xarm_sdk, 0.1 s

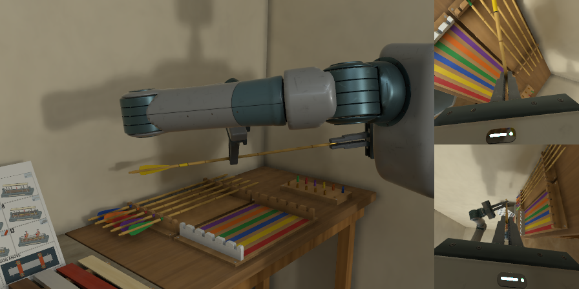R 542 -94 250, 24 96 -11, 0 -11 -99, 9. L 625 227 210, 47 -19 -86, 85 -16 50, 7. Base. Camera -620 803 581, 90 -38 -23, -39 -92 0
right.set_servo_cartesian([542.0, -94.4, 249.8, -96.1, -1.2, -13.9])
right.set_gripper_position(57)
left.set_servo_cartesian([624.6, 227.3, 209.8, 149.9, 5.3, 76.5])
left.set_gripper_position(50)
base.move(0.0, 0.0, 0.0)

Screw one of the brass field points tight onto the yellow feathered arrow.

right.set_servo_cartesian([542.1, -94.4, 249.8, -97.6, 36.4, -18.6])
right.set_gripper_position(0)
left.set_servo_cartesian([625.2, 226.8, 210.3, 139.6, 5.5, 75.5])
left.set_gripper_position(2)
base.move(0.0, -0.1, 0.0)
